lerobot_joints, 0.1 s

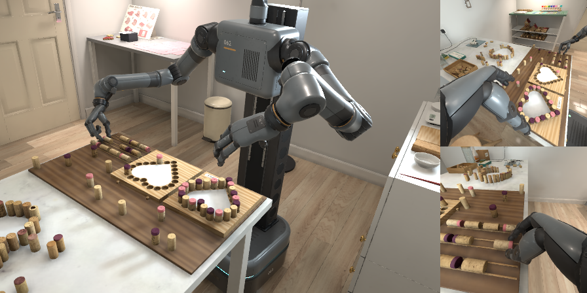R joints -7 43 9 98 75 -64 6, 493 -398 27, -8 57 -82, 99 -3 -12, 8, tips 17 28 124, 25 62 126, 6 44 75, -13 41 67. L joints 22 60 8 101 99 -97 3, 512 328 282, -36 -36 -86, -82 57 10, 96, tips 17 13 122, 29 -106 123, 6 -107 125, -18 -107 121. Torso joints 630. Base. Camera 1107 771 675, -67 -58 -47, -68 74 6
{"right_j1.pos": -7.3, "right_j2.pos": 43.1, "right_j3.pos": 9.0, "right_j4.pos": 97.6, "right_j5.pos": 75.3, "right_j6.pos": -63.6, "right_j7.pos": 5.9, "right_grip.pos": 9, "right_thumb_x.pos": 16.8, "right_thumb_y.pos": 28.2, "right_thumb_z.pos": 123.9, "right_index_x.pos": 24.8, "right_index_y.pos": 62.1, "right_index_z.pos": 125.8, "right_middle_x.pos": 5.6, "right_middle_y.pos": 43.6, "right_middle_z.pos": 74.8, "right_ring_x.pos": -13.1, "right_ring_y.pos": 40.6, "right_ring_z.pos": 66.6, "left_j1.pos": 21.5, "left_j2.pos": 59.8, "left_j3.pos": 8.1, "left_j4.pos": 101.2, "left_j5.pos": 99.3, "left_j6.pos": -96.6, "left_j7.pos": 2.6, "left_grip.pos": 100, "left_thumb_x.pos": 16.9, "left_thumb_y.pos": 12.7, "left_thumb_z.pos": 121.9, "left_index_x.pos": 29.1, "left_index_y.pos": -106.0, "left_index_z.pos": 123.5, "left_middle_x.pos": 5.6, "left_middle_y.pos": -106.9, "left_middle_z.pos": 124.6, "left_ring_x.pos": -18.0, "left_ring_y.pos": -107.0, "left_ring_z.pos": 121.0, "t1.pos": 629.8, "forward.pos": 0.0, "left.pos": 0.0, "turn_left.pos": 0.0}

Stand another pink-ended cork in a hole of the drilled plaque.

{"right_j1.pos": -7.3, "right_j2.pos": 43.1, "right_j3.pos": 9.0, "right_j4.pos": 97.6, "right_j5.pos": 75.2, "right_j6.pos": -63.6, "right_j7.pos": 5.9, "right_grip.pos": 0, "right_thumb_x.pos": 16.9, "right_thumb_y.pos": 36.2, "right_thumb_z.pos": 121.9, "right_index_x.pos": 23.8, "right_index_y.pos": 54.1, "right_index_z.pos": 122.8, "right_middle_x.pos": 5.6, "right_middle_y.pos": 43.6, "right_middle_z.pos": 71.8, "right_ring_x.pos": -13.1, "right_ring_y.pos": 40.6, "right_ring_z.pos": 63.6, "left_j1.pos": 21.5, "left_j2.pos": 59.8, "left_j3.pos": 8.2, "left_j4.pos": 101.2, "left_j5.pos": 99.4, "left_j6.pos": -96.6, "left_j7.pos": 2.6, "left_grip.pos": 100, "left_thumb_x.pos": 16.9, "left_thumb_y.pos": 12.7, "left_thumb_z.pos": 121.9, "left_index_x.pos": 29.1, "left_index_y.pos": -106.0, "left_index_z.pos": 123.5, "left_middle_x.pos": 5.6, "left_middle_y.pos": -106.9, "left_middle_z.pos": 124.6, "left_ring_x.pos": -18.0, "left_ring_y.pos": -107.0, "left_ring_z.pos": 121.0, "t1.pos": 629.7, "forward.pos": 0.0, "left.pos": 0.0, "turn_left.pos": 0.0}
